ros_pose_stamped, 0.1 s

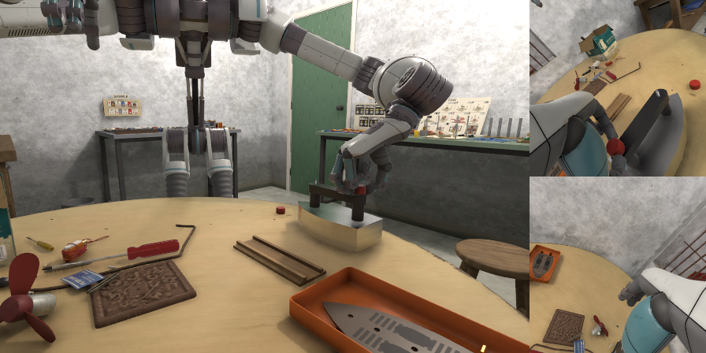R 614 -212 422, 0 0 -100, 100 0 0, 119, tips 21 -14 152, 30 130 154, 6 130 155. L 661 309 111, -1 1 -100, 2 100 1, 13, tips 26 -34 134, 26 -79 135, 8 -55 79. Base. Camera 1236 -55 291, -95 25 -21, 25 97 0
right_pose: {position: {x: 0.6139, y: -0.2123, z: 0.4220}, orientation: {x: -0.707, y: -0.708, z: 0.001, w: 0.000}}
right_gripper: {position: 0.1190}
right_thumb: {thumb_x: 0.0213, thumb_y: -0.0136, thumb_z: 0.1519}
right_index: {index_x: 0.0300, index_y: 0.1296, index_z: 0.1536}
right_middle: {middle_x: 0.0057, middle_y: 0.1303, middle_z: 0.1545}
left_pose: {position: {x: 0.6608, y: 0.3093, z: 0.1115}, orientation: {x: -0.010, y: -1.000, z: -0.007, w: 0.005}}
left_gripper: {position: 0.0129}
left_thumb: {thumb_x: 0.0256, thumb_y: -0.0339, thumb_z: 0.1338}
left_index: {index_x: 0.0263, index_y: -0.0789, index_z: 0.1351}
left_middle: {middle_x: 0.0084, middle_y: -0.0555, middle_z: 0.0791}
base: {forward: 0.0000, left: 0.0000, turn_left: 0.000}

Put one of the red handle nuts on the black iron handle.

right_pose: {position: {x: 0.6124, y: -0.2118, z: 0.4223}, orientation: {x: -0.707, y: -0.708, z: 0.001, w: 0.000}}
right_index: {index_x: 0.0300, index_y: 0.1295, index_z: 0.1536}
right_middle: {middle_x: 0.0057, middle_y: 0.1302, middle_z: 0.1545}
left_pose: {position: {x: 0.6601, y: 0.3114, z: 0.1125}, orientation: {x: 0.185, y: -0.983, z: -0.003, w: 0.000}}
left_gripper: {position: 0.0224}
left_thumb: {thumb_x: 0.0246, thumb_y: -0.0281, thumb_z: 0.1338}
left_index: {index_x: 0.0252, index_y: -0.0867, index_z: 0.1346}
left_middle: {middle_x: 0.0084, middle_y: -0.0550, middle_z: 0.0857}
base: {forward: -0.0001, left: 0.0000, turn_left: 0.000}
